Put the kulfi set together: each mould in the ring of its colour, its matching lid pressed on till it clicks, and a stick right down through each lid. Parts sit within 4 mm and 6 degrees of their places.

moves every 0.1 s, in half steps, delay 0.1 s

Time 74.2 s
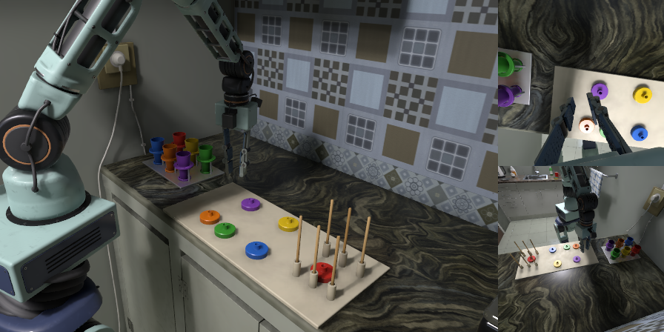C524 R498613493500600501590501456030e458490434

R534526469
R520518483
R509512492
hold
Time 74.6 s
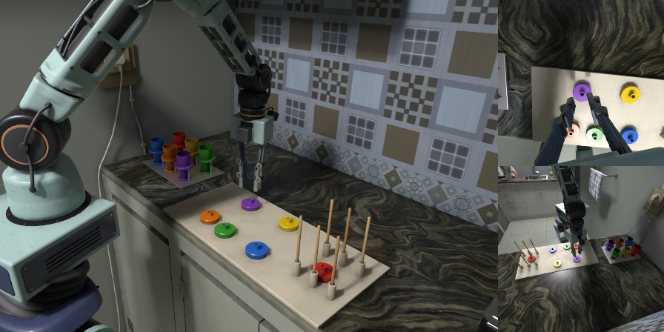C524 R506619485499600500589501454030e463493432

R500500500
R500500500
hold
R500506500
R500516503
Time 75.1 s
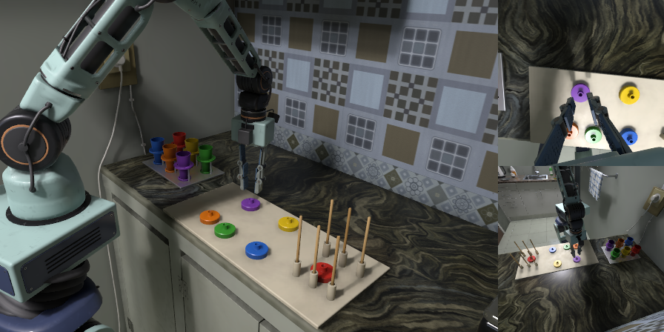C524 R506620484500600500589500454030e464494432

R500528503
R500540503
R500540500
R500528500
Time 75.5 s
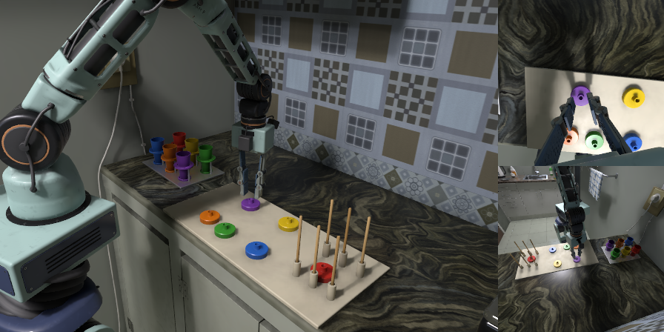C524 R506625485500600500589500454030e466496434

R500514500
hold
hold
R500500500500500500480
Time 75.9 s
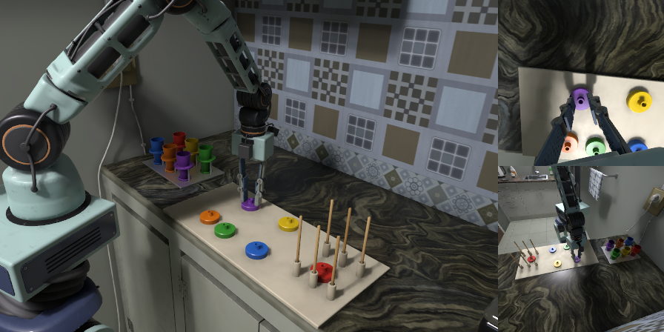C524 R506630485500600500589500454030e468498435

hold
hold
hold
hold
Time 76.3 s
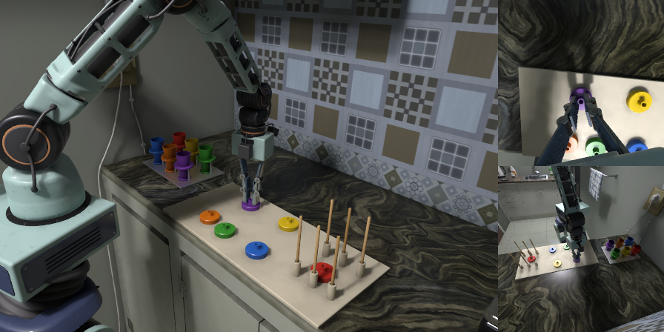C524 R506630485500600500589500454014e468498435

hold
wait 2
R497490503e498496493
R493478505e492490493
R483464514e480480499
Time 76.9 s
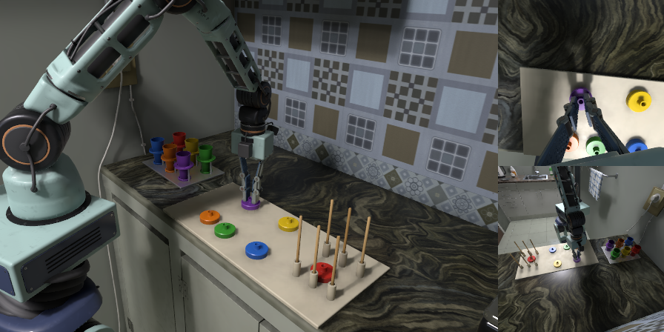C524 R506628485500600500589500454014e468498435

R468454528e470476504
R454448542e464474508
R443446551e460472513
R438448554e462474517
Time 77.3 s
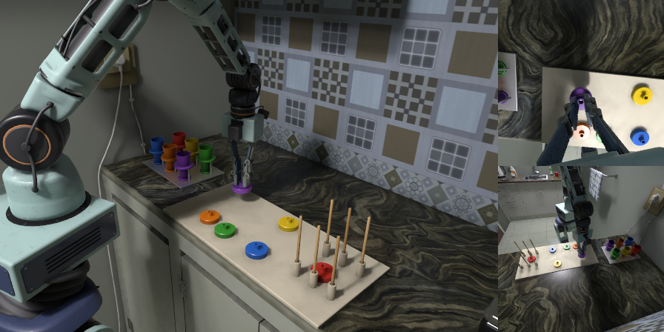C524 R498618492500600500589500454014e462493435

R436454556e463480518
R435456557e465484520
R434458559e469488521
R432462561e473490522
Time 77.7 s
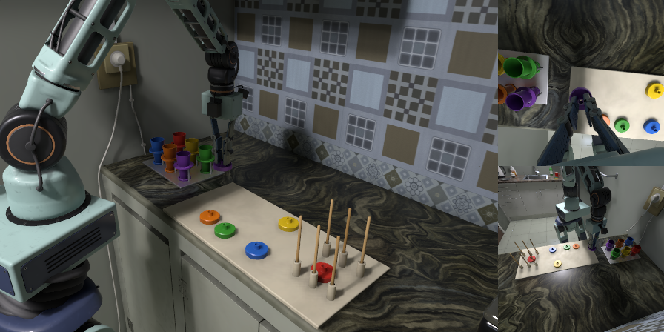C524 R484607505500600500589500454014e453488439

R432466561e476494525
R432470561500500500500e478498526
R438476554
R447484547
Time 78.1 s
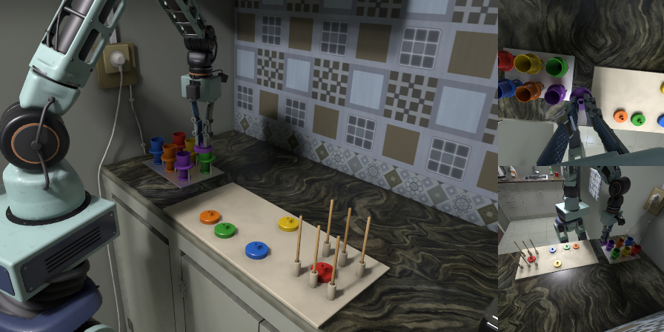C524 R469600518500600500589500454014e447486445

R457494537
R474504525
R487508512
R496506505
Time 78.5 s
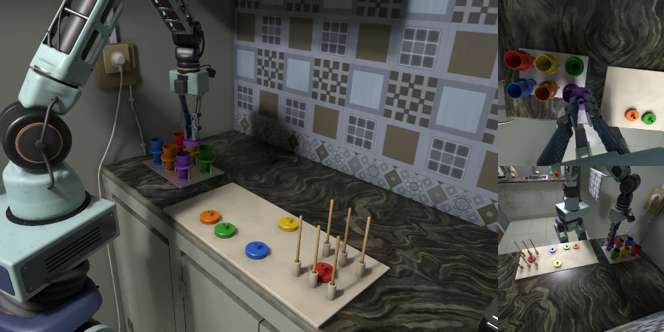C524 R461599526500600500589500454014e445487450

hold
hold
R493504502
R485508505
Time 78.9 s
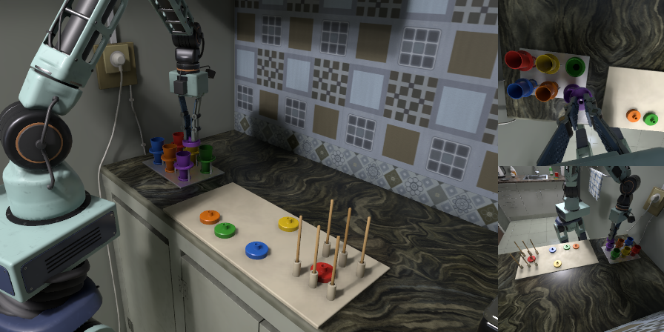C524 R461600526500600500589500454014e445488450

R474520509
R467530511
R475534508
R487534502
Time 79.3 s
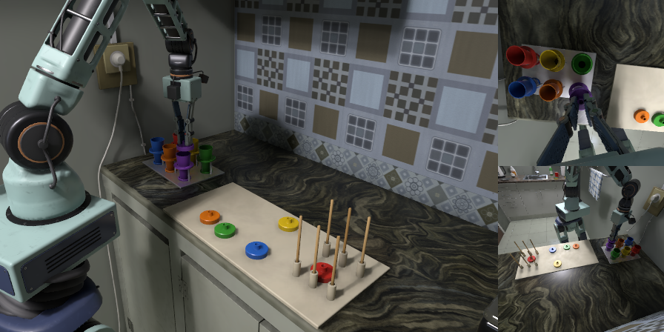C524 R455605528500600500589500454014e445489453

R496530502
R499524502
R498520499
R500520497
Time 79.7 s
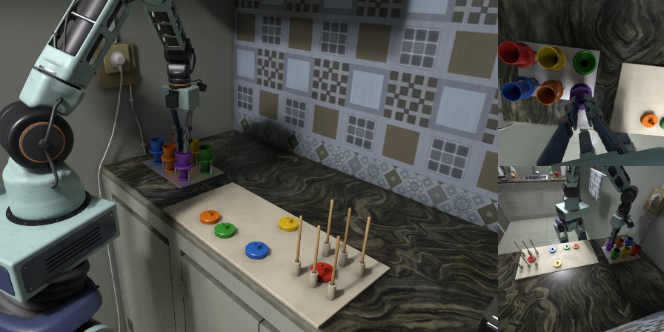C524 R454611528500600500589500454014e446491456

R500524497
R501526498
R501524498
hold
